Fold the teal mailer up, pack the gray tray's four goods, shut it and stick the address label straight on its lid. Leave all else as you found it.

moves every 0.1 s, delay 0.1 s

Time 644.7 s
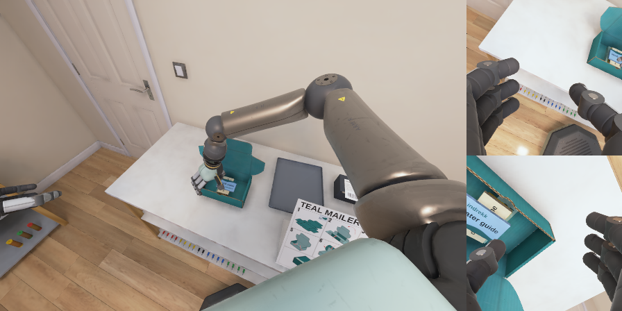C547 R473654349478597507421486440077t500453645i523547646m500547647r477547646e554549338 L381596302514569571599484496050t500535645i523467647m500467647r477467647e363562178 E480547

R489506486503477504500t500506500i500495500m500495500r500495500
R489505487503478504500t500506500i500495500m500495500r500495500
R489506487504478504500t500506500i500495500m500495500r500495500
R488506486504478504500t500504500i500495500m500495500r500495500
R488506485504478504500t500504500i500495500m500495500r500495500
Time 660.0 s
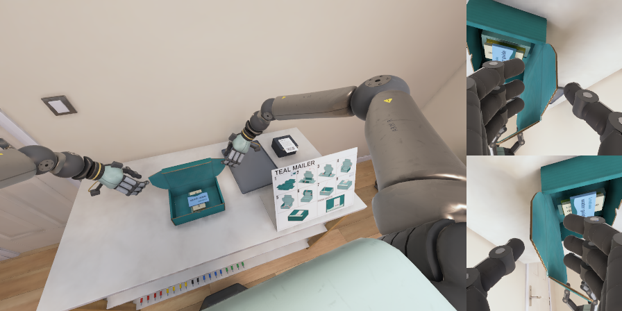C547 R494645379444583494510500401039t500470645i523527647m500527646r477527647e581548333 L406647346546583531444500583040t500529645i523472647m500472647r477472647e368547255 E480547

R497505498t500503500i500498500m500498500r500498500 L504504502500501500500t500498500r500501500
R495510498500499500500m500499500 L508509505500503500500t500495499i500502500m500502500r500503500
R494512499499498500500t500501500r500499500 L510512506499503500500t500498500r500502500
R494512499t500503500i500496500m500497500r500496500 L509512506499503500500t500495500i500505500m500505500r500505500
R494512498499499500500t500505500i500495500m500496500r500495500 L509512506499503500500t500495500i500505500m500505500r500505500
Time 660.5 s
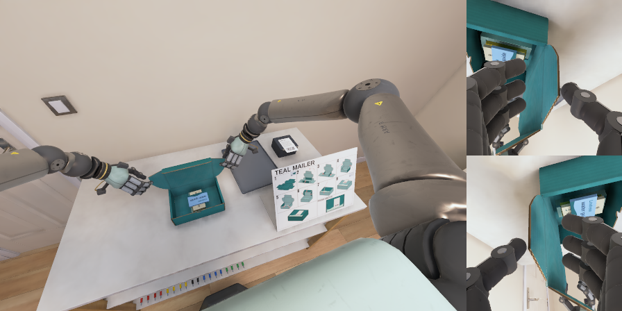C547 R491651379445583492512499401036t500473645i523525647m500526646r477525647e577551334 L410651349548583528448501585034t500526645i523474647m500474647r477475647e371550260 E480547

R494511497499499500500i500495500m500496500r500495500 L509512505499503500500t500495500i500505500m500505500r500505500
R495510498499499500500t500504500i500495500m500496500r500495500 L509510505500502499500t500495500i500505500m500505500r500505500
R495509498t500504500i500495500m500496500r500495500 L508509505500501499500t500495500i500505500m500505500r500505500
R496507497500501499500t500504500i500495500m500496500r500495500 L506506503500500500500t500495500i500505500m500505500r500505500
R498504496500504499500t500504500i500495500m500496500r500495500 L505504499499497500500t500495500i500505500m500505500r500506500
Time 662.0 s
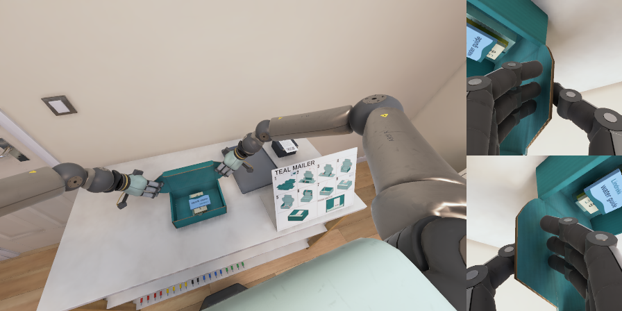C547 R487657371447583518459494409013t500479646i523505647m500509647r477511646e585559331 L420658347531583546413506548003t500510642i523490644m500490644r477487646e368558254 E480547

R493500487495524505500t500505499i500498499m500498499r500499500 L512500495499477493500t500491496i500503499m500504499r500509497e499507497
R491501487494523507500t500511496i500495498m500497498r500495499 L514500495500477491500i500503499e500509498
R491501487495522509500t500518493i500492496m500495496r500492497 L514501495502477490500t500492497r500509497e500512497
R491503486498522510500t500518493m500494497r500492497 L515503495505478490500i500502500m500504499e499519493
R490504485501521512500i500495498r500491497 L515504495508479491500i500502500e500523492
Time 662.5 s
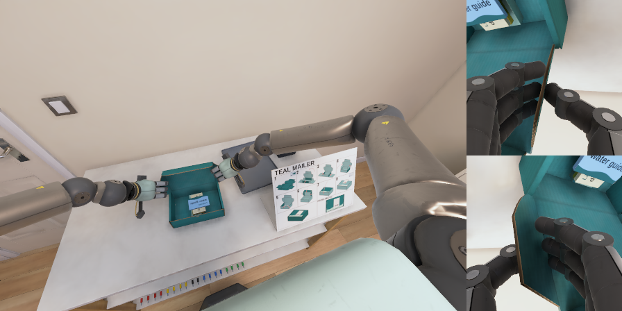C547 R483658366448578535426479436000t500486643i523498644m500503644r477509646e587565329 L426659344521578559402521508000t500507641i523492644m500491644r477490645e366564251 E480547

R489505485503519513500t500510496m500496499r500491496 L515507493511481492500i500503499m500505498r500506498e501525492
R492509483508514513500i500496499r500492497 L514511491515486495500i500505498e502532488
R496513482512510513500i500495498m500495498e506542484 L512514487518491498500i500506498m500506498e504542482
R500517482515506511500i500493497r500495499e505550479 L509517486519495501500t500494498i500507497r500503499e508548480
R502522484518502510500i500492496e498553477 L507521486519498504500i500508497e514551483
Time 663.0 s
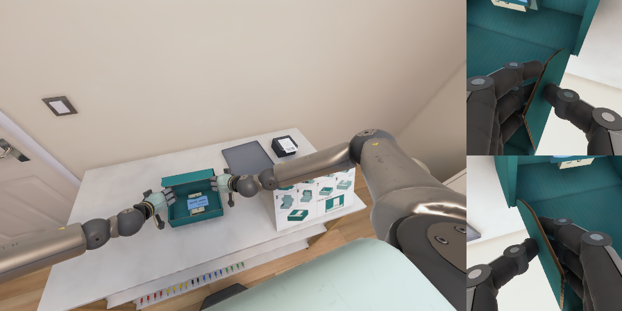C547 R481662358443557559418470451000t500487643i523500645m500503645r477505645e591583323 L432663340510557581405530491000t500507641i523490645m500491645r477493644e367583243 E480547

R503525486520500509500t500509497i500492495e491555475 L505524487520500506500
R504530489522500508500i500491495r500496499e484557471 L504528489522501507500
R504531491521500507500 L504527490522501507500
R503520493514500504500 L503516494515501505500
Rt500507498i500490494m500493496r500494497 L503504497506501503500
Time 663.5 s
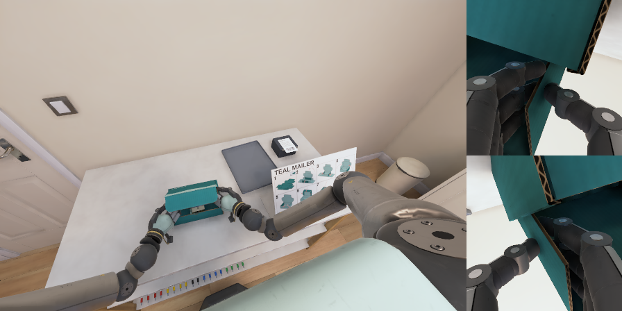C547 R483672353438527574422478442000t500488642i523500646m500504645r477506646e584607311 L434675335506528596403523499000t500508642i523492645m500492645r477493644e380605240 E480547

hold
Lt500494498r500502500
Lt500496500i500504498m500504498r500500501
Lt500495499i500505497m500505498r500501500
Lt500496499i500504498m500504499
Rt500506499i500489493r500495498 Lt500499499i500501499m500501499r500501499
Li500500501m500500499
Lt500500499m500500499r500500499
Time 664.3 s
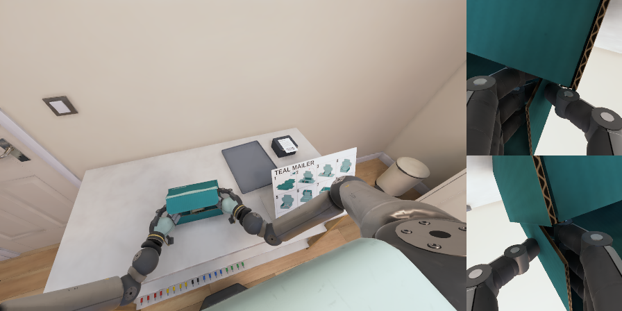C547 R483673353438526574421478442000t500487643i523500645m500504645r477506645e584608311 L434675334506526596402521500000t500509643i523492645m500491645r477492645e380606240 E480547

Li500499500m500499500r500499500
Lt500501499r500498500
Ri500488493m500492497 Li500498499m500498500r500498500
Lt500501500
Lt500502500i500498500m500498500r500498500
Rt500505499i500487492m500492496 Lt500503500i500498500m500498500r500497500
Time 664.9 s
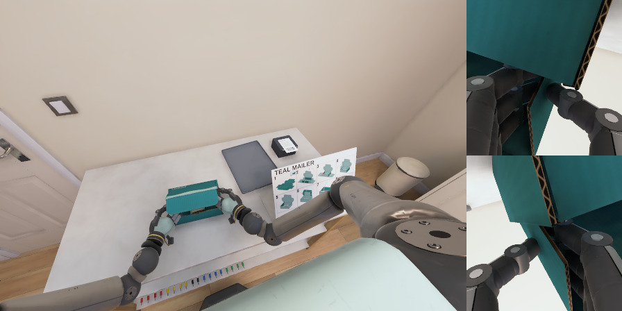C547 R483673353438526574421478442000t500487643i523500645m500504645r477507646e584608311 L434675334506527596402521500004t500511642i523490645m500489645r477491645e380606240 E480547

L501499496501501500500i500498500m500498500
L506499480502503501500t500503500i500498500m500498500r500497500
L508498465502507501500t500502500i500497500m500497500r500497500
L503495464499511500500t500505501i500495501m500495501r500494501
L494493472495514499500t500507501i500494501m500495501
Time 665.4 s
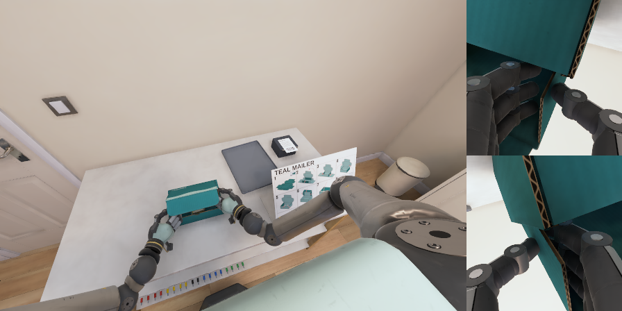C547 R483673353438526574421478442000t500487643i523500645m500503645r477507646e584608310 L436674324513525596402521508013t500516643i523487645m500486645r477487645e376603234 E480547

L485492483490514499500t500510502i500493501m500493501r500493501
L479491492487512499500t500506502i500495501m500495501r500495501e470455482
L477490498486511498500t500506501i500493501m500493501r500493501
L476490503485510497500t500502501i500496501m500496501r500496501
L477490516483509496500t500504500i500493500m500494500r500494500
